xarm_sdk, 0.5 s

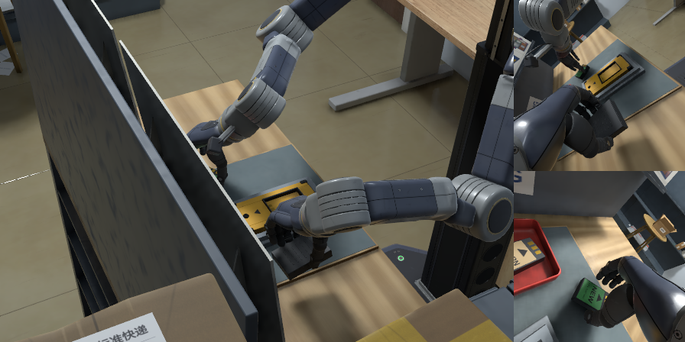R 564 -94 43, 1 0 -100, 52 -85 1, 57, tips 15 10 125, 21 83 126, 4 81 126, -12 81 121, -28 79 109. L 514 206 100, -1 0 -100, 1 100 0, 51, tips 15 -14 124, 21 -80 125, 4 -80 126, -13 -76 122, -28 -75 109. Base. Camera 977 917 1020, -35 -66 -66, -89 45 1
right.set_servo_cartesian([563.8, -94.2, 42.8, 179.6, -0.3, 31.4])
right.set_gripper_position(506)
right.move_thumb(15.4, 10.2, 124.7)
right.move_index(21.0, 83.5, 125.8)
right.move_middle(3.9, 81.2, 125.7)
right.move_ring(-12.3, 80.9, 121.3)
right.move_little(-27.6, 79.0, 109.2)
left.set_servo_cartesian([513.9, 206.0, 100.4, -179.8, -0.4, 179.7])
left.set_gripper_position(452)
left.move_thumb(15.2, -14.0, 124.1)
left.move_index(21.0, -80.0, 125.3)
left.move_middle(4.5, -80.0, 125.9)
left.move_ring(-12.5, -75.5, 121.5)
left.move_little(-27.5, -75.1, 109.2)
base.move(0.0, 0.0, 0.0)

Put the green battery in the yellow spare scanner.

right.set_servo_cartesian([562.1, -93.8, 32.4, 179.6, -0.3, 31.5])
right.set_gripper_position(233)
right.move_thumb(15.4, 19.9, 124.3)
right.move_index(21.1, 70.3, 125.0)
right.move_middle(3.8, 71.2, 124.8)
right.move_ring(-12.4, 68.9, 121.6)
right.move_little(-27.7, 70.3, 109.4)
left.set_servo_cartesian([513.8, 206.0, 100.5, -179.8, -0.4, 179.7])
left.set_gripper_position(319)
left.move_thumb(17.4, -54.0, 112.2)
left.move_index(20.3, -57.2, 120.5)
left.move_middle(4.5, -65.3, 122.4)
left.move_ring(-12.1, -72.3, 121.4)
left.move_little(-27.5, -75.0, 109.2)
base.move(0.0, -0.1, 0.0)
